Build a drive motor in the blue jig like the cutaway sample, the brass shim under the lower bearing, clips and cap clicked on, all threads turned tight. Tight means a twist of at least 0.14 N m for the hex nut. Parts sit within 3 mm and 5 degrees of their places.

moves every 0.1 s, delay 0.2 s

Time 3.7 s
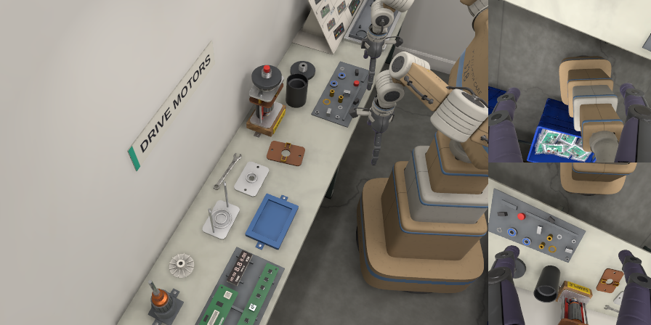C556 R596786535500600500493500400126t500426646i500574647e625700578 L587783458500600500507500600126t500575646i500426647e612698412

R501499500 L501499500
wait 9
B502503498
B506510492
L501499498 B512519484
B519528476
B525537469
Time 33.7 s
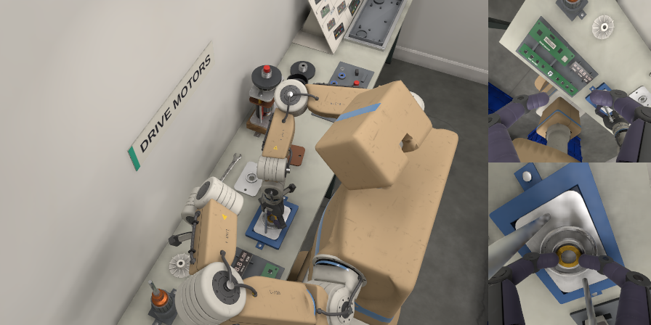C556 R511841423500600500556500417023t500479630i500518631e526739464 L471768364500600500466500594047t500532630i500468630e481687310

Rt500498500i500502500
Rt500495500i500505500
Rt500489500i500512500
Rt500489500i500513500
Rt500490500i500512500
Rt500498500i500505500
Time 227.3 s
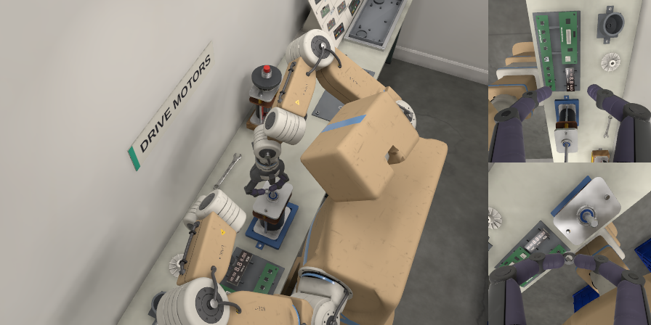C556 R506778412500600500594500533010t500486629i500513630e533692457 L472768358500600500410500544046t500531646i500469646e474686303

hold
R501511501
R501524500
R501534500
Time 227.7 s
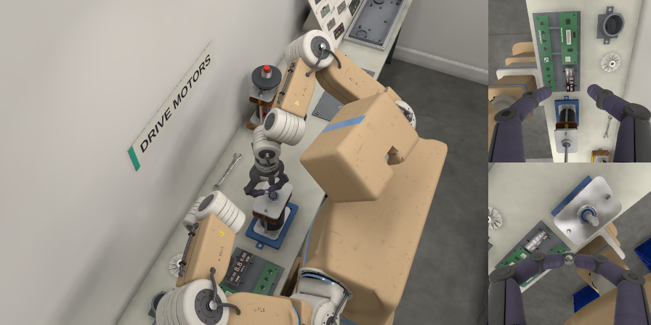C556 R506781412500600500594500533010t500486629i500513630e533693457 L472768358500600500410500544046t500531646i500469646e474686304

R500537500
R500531501
R502521501
R502510501
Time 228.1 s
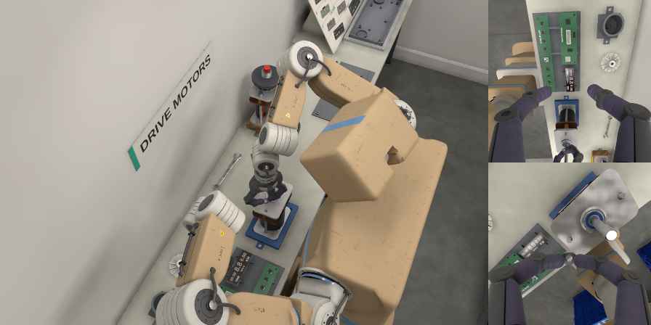C556 R505794412501600500594499533010t500486629i500513630e527702457 L472768358500600500410500544046t500531646i500469646e474686304

hold
hold
hold
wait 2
R501498500
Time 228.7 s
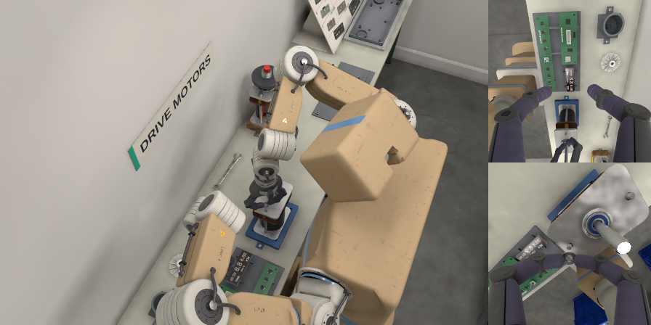C556 R505797412500600500594500533010t500486629i500513630e526704457 L472768358500600500410500544046t500531646i500469646e474686304

Rt500503500i500495498
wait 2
R502506500
R502513500499500501500
R503515500
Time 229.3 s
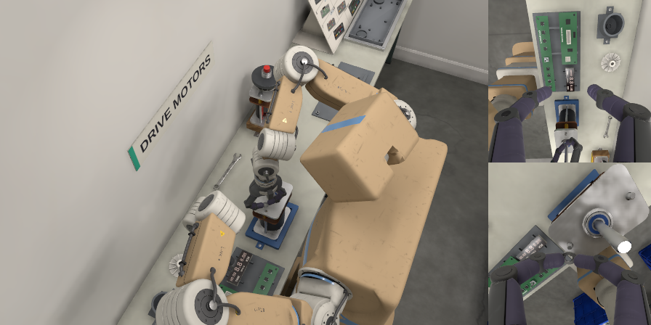C556 R505797412500600500594500533010t500486631i500513630e525704457 L472768358500600500410500544046t500531646i500469646e474686304

R502512501
R502508501
R501506500
R501506500
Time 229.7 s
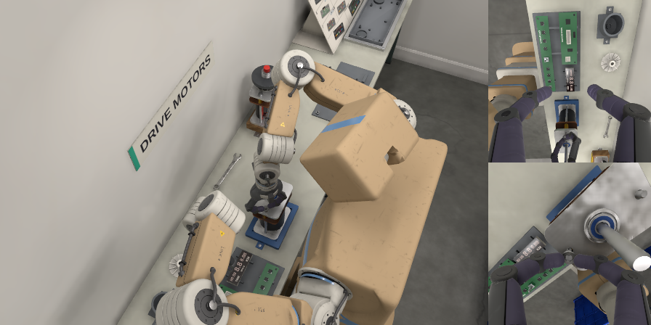C556 R505803412500600500594501533010t500486631i500512630e524708457 L472768358500600500410500544046t500531646i500469646e474686304

R502506500
R502504500
hold
hold
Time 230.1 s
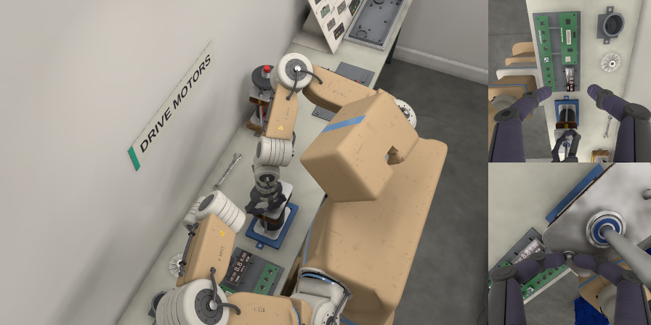C556 R505806412499600500594501533010t500486630i500513630e523710457 L472768358500600500410500544046t500531646i500469646e474686304

Rt500501499i500498499
Rt500500501i500499500
Rt500498500i500502500
Rt500495500i500505500
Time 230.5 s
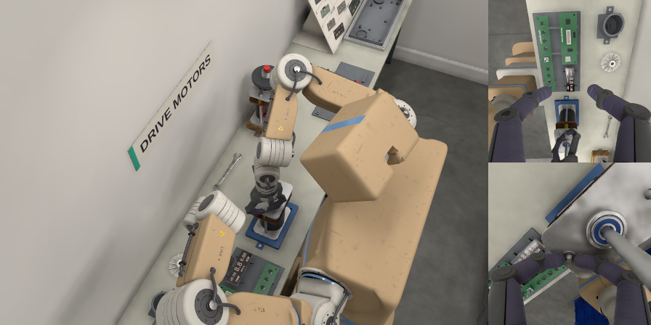C556 R505806412499600500594501533010t500486630i500513630e523710457 L472768358500600500410500544046t500531646i500469646e474686304

Rt500492501i500508500
Rt500492501i500508500
Rt500493500i500507500
Ri500503500
